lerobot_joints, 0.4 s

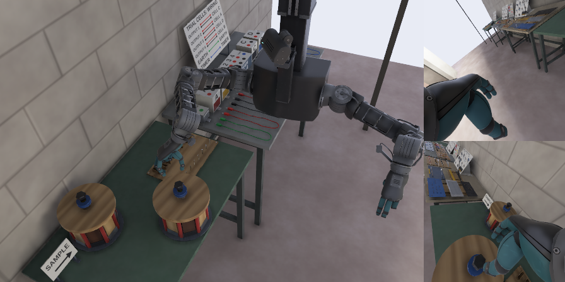R joints 120 28 -108 61 83 -91 87, 695 -270 322, 6 16 -99, 55 -83 -10, 56, tips 15 12 124, 24 82 125, 6 82 125, -10 40 66. L joints 66 70 -31 92 74 -92 9, 547 488 282, -3 2 -100, -100 4 3, 71, tips 15 -4 124, 24 -90 125, 6 -89 125, -10 -41 66. Torso joints 228. Base. Camera 1488 306 1434, -63 -32 -71, -39 92 -6
{"right_j1.pos": 120.3, "right_j2.pos": 27.9, "right_j3.pos": -107.8, "right_j4.pos": 60.8, "right_j5.pos": 83.3, "right_j6.pos": -91.3, "right_j7.pos": 87.2, "right_grip.pos": 58, "right_thumb_x.pos": 14.8, "right_thumb_y.pos": 11.6, "right_thumb_z.pos": 124.4, "right_index_x.pos": 23.7, "right_index_y.pos": 82.3, "right_index_z.pos": 125.2, "right_middle_x.pos": 6.1, "right_middle_y.pos": 82.2, "right_middle_z.pos": 125.2, "right_ring_x.pos": -10.1, "right_ring_y.pos": 40.3, "right_ring_z.pos": 66.0, "left_j1.pos": 66.1, "left_j2.pos": 70.2, "left_j3.pos": -30.9, "left_j4.pos": 92.0, "left_j5.pos": 73.8, "left_j6.pos": -91.8, "left_j7.pos": 9.4, "left_grip.pos": 74, "left_thumb_x.pos": 15.1, "left_thumb_y.pos": -3.9, "left_thumb_z.pos": 124.4, "left_index_x.pos": 23.8, "left_index_y.pos": -89.7, "left_index_z.pos": 125.4, "left_middle_x.pos": 6.3, "left_middle_y.pos": -89.5, "left_middle_z.pos": 125.2, "left_ring_x.pos": -9.8, "left_ring_y.pos": -40.6, "left_ring_z.pos": 66.1, "t1.pos": 228.4, "forward.pos": 0.0, "left.pos": 0.0, "turn_left.pos": 0.0}

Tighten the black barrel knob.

{"right_j1.pos": 123.2, "right_j2.pos": 29.9, "right_j3.pos": -105.8, "right_j4.pos": 61.6, "right_j5.pos": 81.5, "right_j6.pos": -91.9, "right_j7.pos": 91.2, "right_grip.pos": 58, "right_thumb_x.pos": 14.3, "right_thumb_y.pos": 11.3, "right_thumb_z.pos": 124.5, "right_index_x.pos": 24.5, "right_index_y.pos": 83.0, "right_index_z.pos": 125.0, "right_middle_x.pos": 6.2, "right_middle_y.pos": 82.1, "right_middle_z.pos": 125.2, "right_ring_x.pos": -10.1, "right_ring_y.pos": 40.5, "right_ring_z.pos": 65.8, "left_j1.pos": 66.1, "left_j2.pos": 70.2, "left_j3.pos": -30.9, "left_j4.pos": 92.0, "left_j5.pos": 73.8, "left_j6.pos": -91.9, "left_j7.pos": 9.3, "left_grip.pos": 73, "left_thumb_x.pos": 15.1, "left_thumb_y.pos": -3.8, "left_thumb_z.pos": 124.4, "left_index_x.pos": 23.8, "left_index_y.pos": -89.5, "left_index_z.pos": 125.4, "left_middle_x.pos": 5.5, "left_middle_y.pos": -89.6, "left_middle_z.pos": 125.2, "left_ring_x.pos": -9.8, "left_ring_y.pos": -40.3, "left_ring_z.pos": 65.4, "t1.pos": 228.4, "forward.pos": 0.0, "left.pos": 0.0, "turn_left.pos": 0.0}
